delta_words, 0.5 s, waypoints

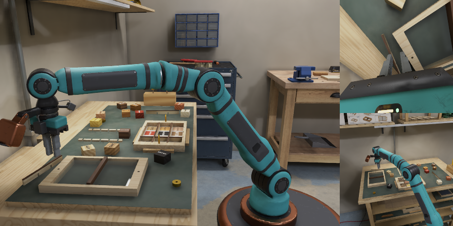R -379 388 848, 1 100 0, 91 -1 -41, 22. Base. Camera 466, 0 29 96, 100 1 0

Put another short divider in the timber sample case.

R left 28 down 8 near 16 ccw 6 B500500500
